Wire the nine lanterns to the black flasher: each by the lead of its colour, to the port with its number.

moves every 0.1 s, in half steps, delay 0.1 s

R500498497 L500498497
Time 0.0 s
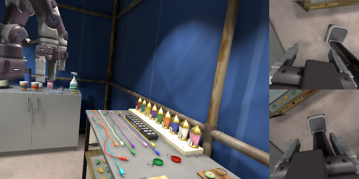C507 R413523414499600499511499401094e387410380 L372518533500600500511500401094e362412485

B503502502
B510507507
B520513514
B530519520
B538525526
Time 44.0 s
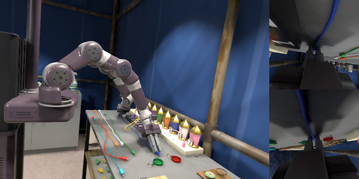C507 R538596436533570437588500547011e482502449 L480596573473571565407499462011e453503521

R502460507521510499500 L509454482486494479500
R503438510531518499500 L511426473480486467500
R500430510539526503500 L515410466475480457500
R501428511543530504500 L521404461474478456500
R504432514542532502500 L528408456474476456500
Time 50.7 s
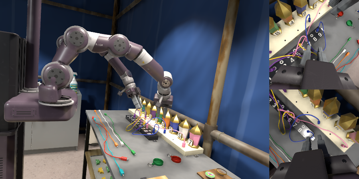C507 R541562470509592537598500478022e478476429 L511561506543585470449495414022e433469511

R441506448459492506500 L421508578525506533500
R441506448458492505500 L421508578528506532500
R443508450458490502500 L421508578531506532500
R444512451456488501500 L422506579532504533500
R444516451456488501500 L422508579534504535500
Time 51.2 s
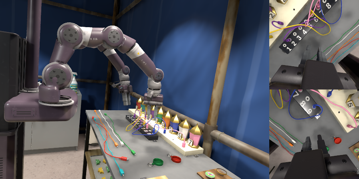C507 R526564456505600500599496488022e469469432 L490563527515599492445502416022e431462514

R448526453457484499500 L424516577535506533500
R452536457456480498500 L426526574535508533500
R457544461457478496500 L430540569535512536500
R463550466460474496500 L435552566535516536500
R465552470458472498500 L439558561534518537500
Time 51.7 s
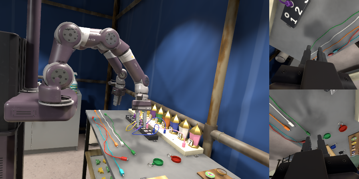C507 R514575445511592463599492510022e466473439 L471573547485596523435508424022e435467517

R467552471457470496500 L440560560533520539500
R470548474460468496500 L444556555532522540500
R473540476462470496500 L451548548532522540500
R479530481470476496500 L463538537528518532500
R484522488480482497500 L476526524520514523500
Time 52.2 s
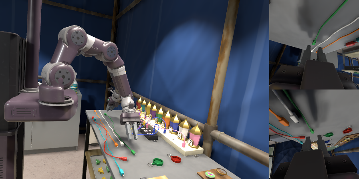C507 R507586438526575439593498537022e464484447 L458586560462578550421501438022e444481518

R491510493490490500500 L487512510510508513500
L494502501
hold
hold
hold
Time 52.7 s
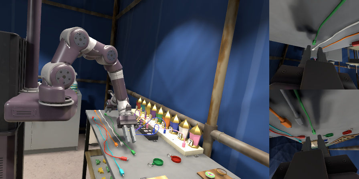C507 R506588437530570436590500543022e463487450 L456589562459571557418499442022e447488518

hold
R498500499
R500500497
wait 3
R503508487500498500500 L491508508
R509516476 L485518516
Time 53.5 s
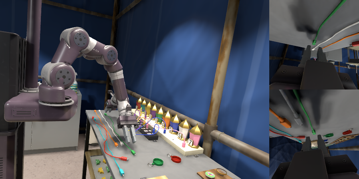C507 R506589437531570436590500543022e464488450 L456589563459571557418499442022e447488519

R510520475500496500500 L486522517
R510520477e503508492 L489520514e510512516
R506518482e511516493 L490518510502502501500e510512510
R504518488e508514499 L492516507e507514508
R501514493500498500500 L498512503
